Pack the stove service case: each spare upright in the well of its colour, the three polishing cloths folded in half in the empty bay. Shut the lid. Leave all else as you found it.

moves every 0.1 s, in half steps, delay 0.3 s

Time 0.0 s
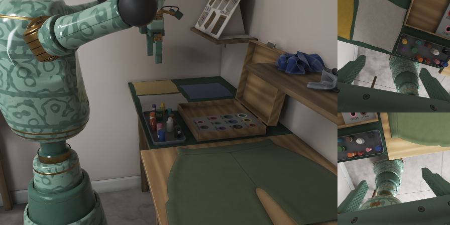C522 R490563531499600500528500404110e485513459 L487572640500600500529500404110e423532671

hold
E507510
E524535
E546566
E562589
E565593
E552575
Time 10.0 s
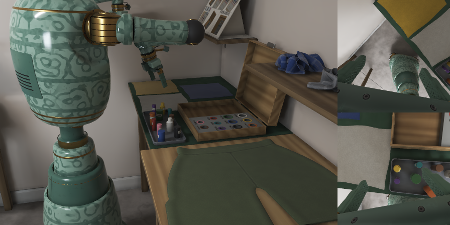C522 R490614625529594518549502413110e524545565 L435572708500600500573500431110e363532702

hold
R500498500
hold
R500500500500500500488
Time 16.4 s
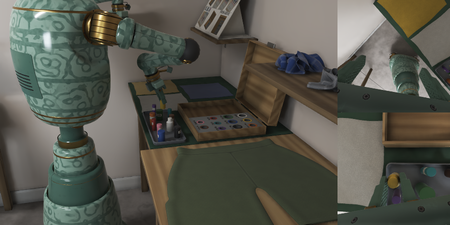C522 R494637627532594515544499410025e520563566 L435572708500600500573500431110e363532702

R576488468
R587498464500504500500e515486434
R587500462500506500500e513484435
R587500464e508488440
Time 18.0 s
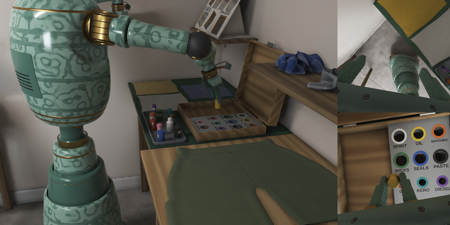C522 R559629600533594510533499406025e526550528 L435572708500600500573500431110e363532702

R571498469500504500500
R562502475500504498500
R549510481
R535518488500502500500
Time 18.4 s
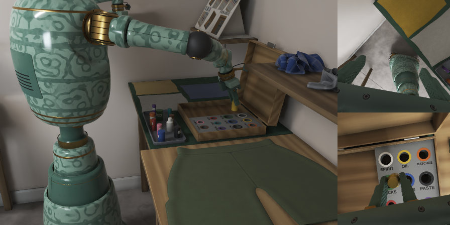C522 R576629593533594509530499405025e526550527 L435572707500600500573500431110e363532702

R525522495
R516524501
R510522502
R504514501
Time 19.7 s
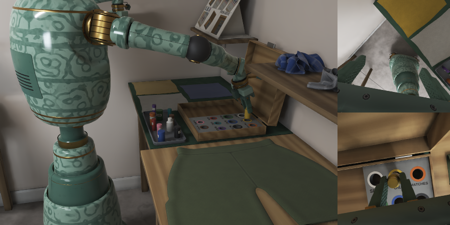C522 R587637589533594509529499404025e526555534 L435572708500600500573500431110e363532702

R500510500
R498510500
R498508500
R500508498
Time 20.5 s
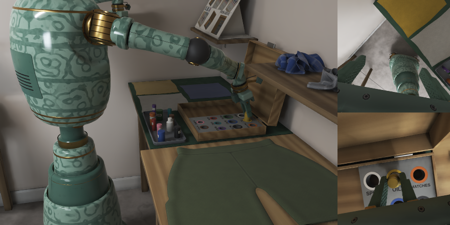C522 R587641589533594509529499404025e526557535 L435572708500600500573500431110e363532702

R498510500
R500508500
R500508500
hold
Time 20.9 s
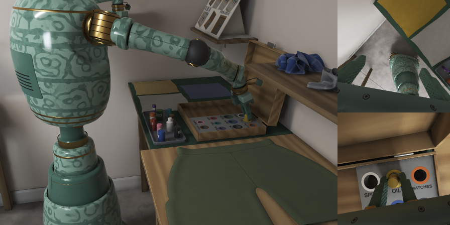C522 R587644589533594509529499404025e525558536 L435572708500600500573500431110e363532702

R500498500
hold
hold
R498498498
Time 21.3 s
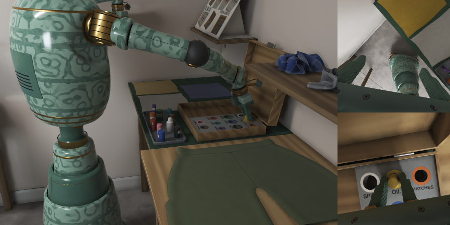C522 R587645589533594509529499404025e525559537 L435572708500600500573500431110e363532702

hold
hold
R500500500500500500510
hold
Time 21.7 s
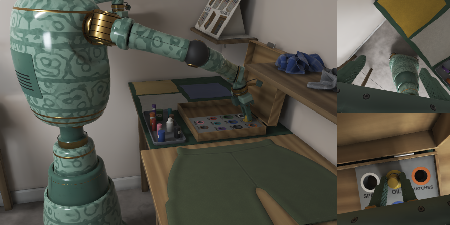C522 R587645589533594509529499404025e525559537 L435572708500600500573500431110e363532702

hold
hold
hold
hold
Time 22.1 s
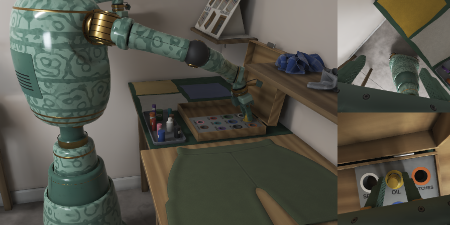C522 R588645589533594509529499404035e525559537 L435572708500600500573500431110e363532702

R498480498
R496460497
R491446496
R478444496
R456458493
R433476491500500500503
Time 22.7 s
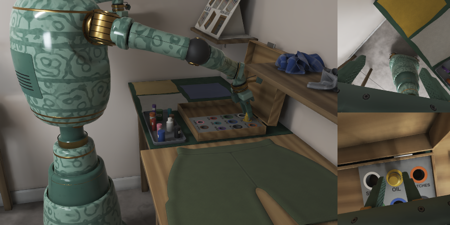C522 R587640589533594509529499404035e526557535 L435572708500600500573500431110e363532702

R418492490
R410500491
R406504490
R406504490500500502503
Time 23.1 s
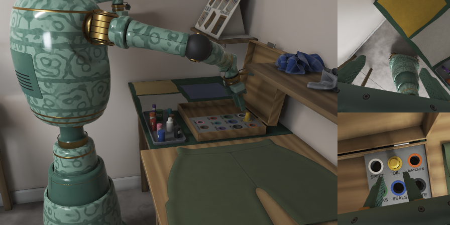C522 R577632587534594509529499404038e526552525 L435572708500600500573500431110e363532702

R406504490
R408502490
R408502490
R407504488e496496489
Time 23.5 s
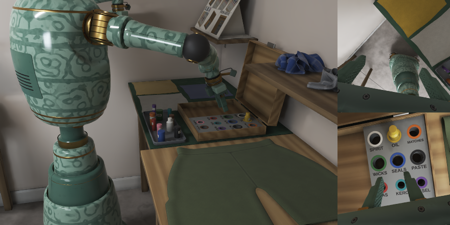C522 R557632585534594509529499404041e524550517 L435572708500600500573500431110e363532702

R406504490
R410502491500500502504
R412502489
R416502490500500500503
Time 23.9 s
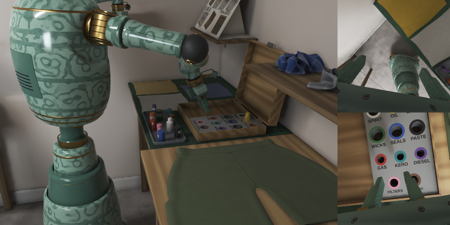C522 R538632583534594509529499404041e522550512 L435572708500600500573500431110e363532702

R424502491
R430502492
R438504494
R446504494
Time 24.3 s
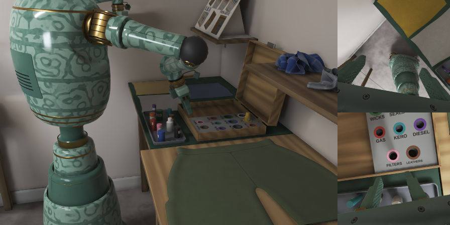C522 R520633581534594509529499404046e522552512 L435572708500600500573500431110e363532702

R456508493498500502500
R467510493
R474514495
R480512496
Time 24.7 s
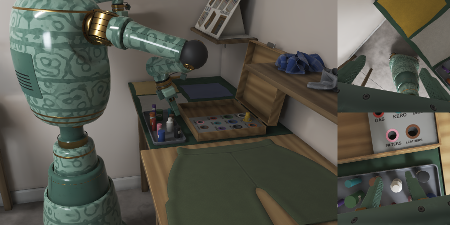C522 R508633580534594509529499404046e522555515 L435572708500600500573500431110e363532702

R489508496
hold
hold
hold
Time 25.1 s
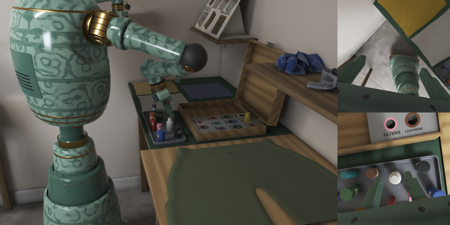C522 R503636579533594509529499404046e522558518 L435572708500600500573500431110e363532702

R502510500
R502520500
R502526500e502506511
R502528500
R500528500500500498500
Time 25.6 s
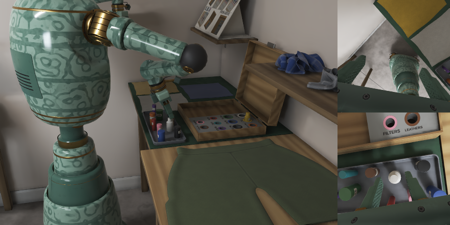C522 R503637579533594509529499404046e522559518 L435572708500600500573500431110e363532702

R498526500
R500520500
R500516500
R500508500
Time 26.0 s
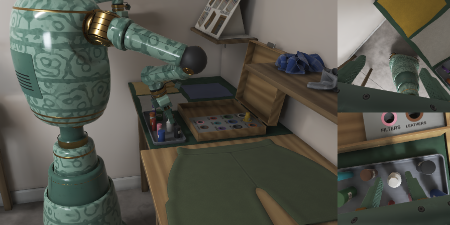C522 R503644579534594509529498404046e522562520 L435572708500600500573500431110e363532702

hold
R500500500
R500500500500500500497
hold
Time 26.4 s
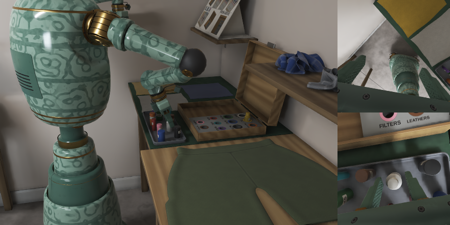C522 R503646579534594509529498404046e522563521 L435572708500600500573500431110e363532702

R498498500500500500497
hold
R498500500502500500497
R500500498
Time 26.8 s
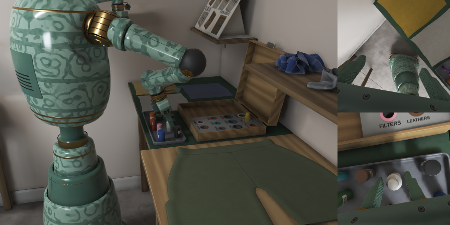C522 R503647579534594509529498404043e522563521 L435572708500600500573500431110e363532702

R500500498500500500497
hold
R500498500500500500497
hold
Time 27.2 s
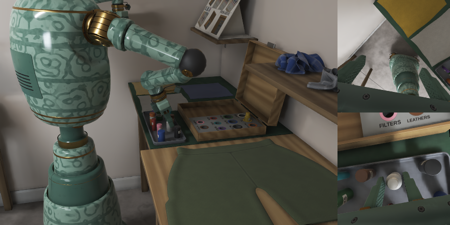C522 R503647579534594509529499404034e521563520 L435572708500600500573500431110e363532702

R500500500500500500497
hold
R500500500500500500497
hold
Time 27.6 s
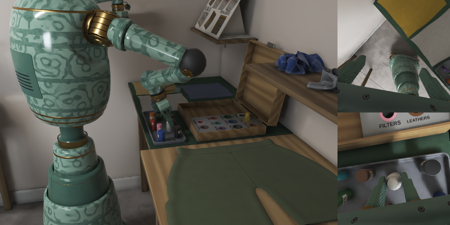C522 R503646579534594509529499404031e522563520 L435572708500600500573500431110e363532702

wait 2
R498482500
R500462500
R504446501
R508442502
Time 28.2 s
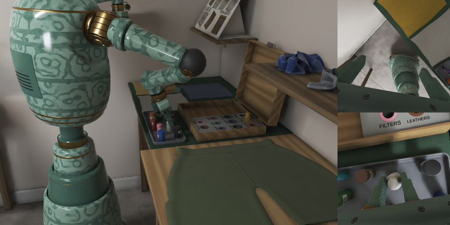C522 R503645579534594509529499404029e522562520 L435572708500600500573500431110e363532702

R526442505
R545452511
R564472519
R577488521
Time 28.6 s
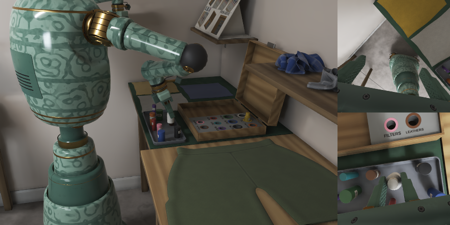C522 R504635580534594509529499404029e522558517 L435572708500600500573500431110e363532702

R585496525e504480501
R587498525
R587498523
R585498523
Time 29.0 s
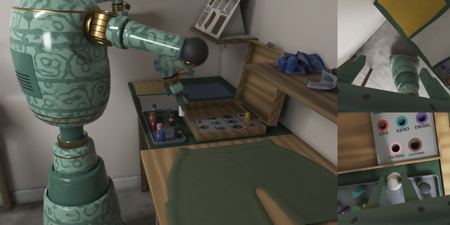C522 R519630584533594509529499404029e522553514 L435572708500600500573500431110e363532702

R585498523
R585496525
R587496523
R585498523
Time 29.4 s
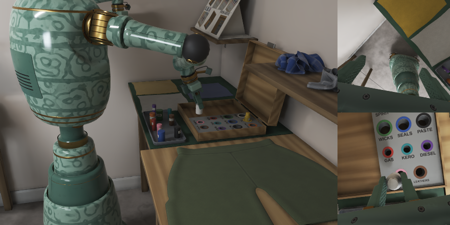C522 R537630589533594509529499404029e523550516 L435572708500600500573500431110e363532702

R583498522
R583496524
R581498522
R577498521e507502546
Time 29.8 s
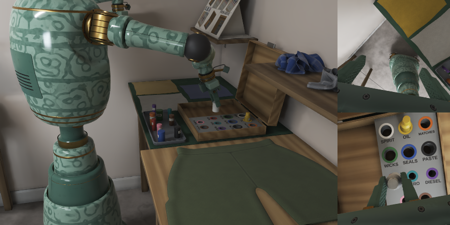C522 R556630594533594508529499404029e525551522 L435572708500600500573500431110e363532702

R572498518e507500548
R564498517
R550506514
R538512512
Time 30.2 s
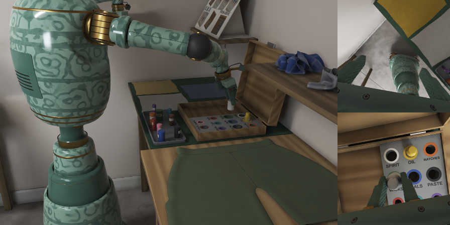C522 R573630599533594508529499404029e526552530 L435572708500600500573500431110e363532702

R527520507
R518526503
R510526502
R504520501
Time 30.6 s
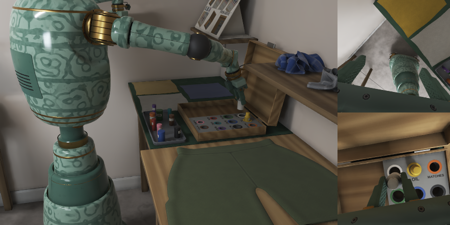C522 R583632601533594509529499404029e527554540 L435572708500600500573500431110e363532702

R502510500
hold
hold
hold
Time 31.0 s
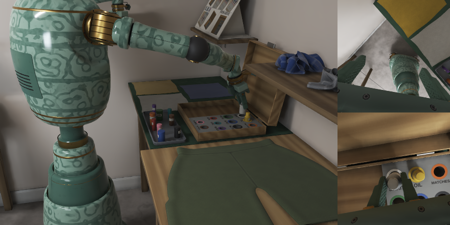C522 R585637602533594508529498404029e526557544 L435572708500600500573500431110e363532702

R498502500
R498506500
R496508501
R498508502
R498508500
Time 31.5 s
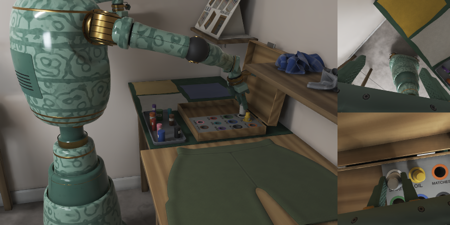C522 R585637602533594508529498404029e526557544 L435572708500600500573500431110e363532702

R498508500
R500508500
R500508500500502500500
R500510498
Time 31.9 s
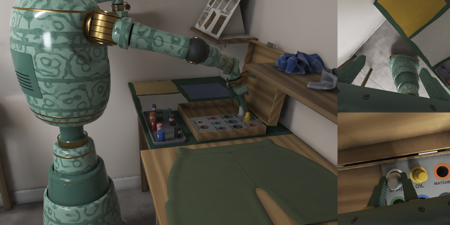C522 R585639602533594509529499404029e525558545 L435572708500600500573500431110e363532702

R500510500500500500500
R498510500
R498508500
R500508500
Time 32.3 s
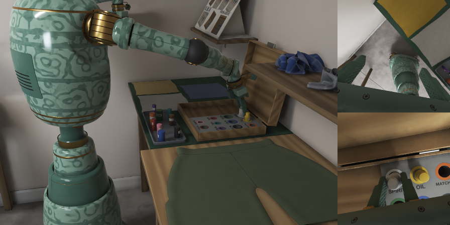C522 R585642602533594508528498404029e525560546 L435572708500600500573500431110e363532702

R500510500
R500510498
R500508498
R498506500
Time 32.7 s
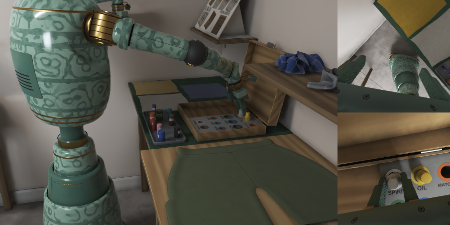C522 R585644602533594508528498404029e525561547 L435572708500600500573500431110e363532702

hold
R500500500
hold
hold
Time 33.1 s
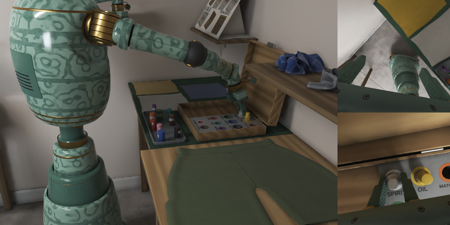C522 R585645602533594508528498404029e524562548 L435572707500600500573500431110e363532702

R498500500
hold
hold
R498500500500500500510
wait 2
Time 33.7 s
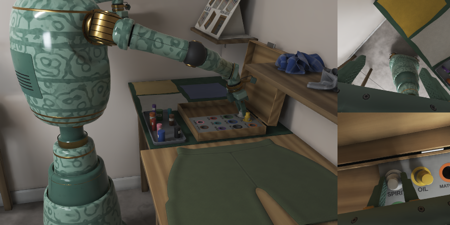C522 R585645602533594508528498404029e524562548 L435572708500600500573500431110e363532702

hold
R500478498
R498460498
R493448496
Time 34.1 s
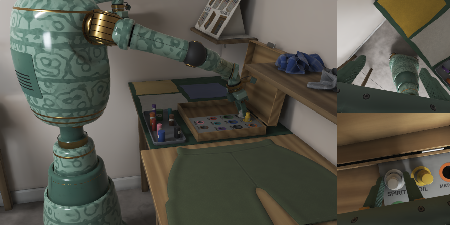C522 R585645602533594508528498404039e524562548 L435572708500600500573500431110e363532702

R478450496
R456462493
R434480493
R420490492
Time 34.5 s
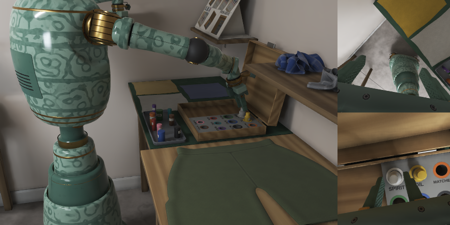C522 R584637602533594508528498404039e525558544 L435572708500600500573500431110e363532702

R412498493
R410502492
R410504492
R410502492500500502500
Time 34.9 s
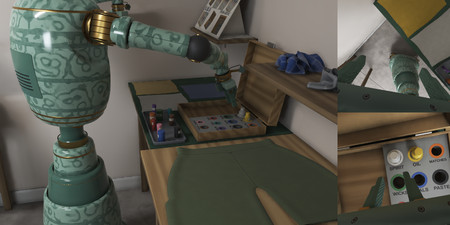C522 R570633601534594508528498404039e526554534 L435572708500600500573500431110e363532702

R408502492e499494485
R410502492
R411502495500500502503
R410504493
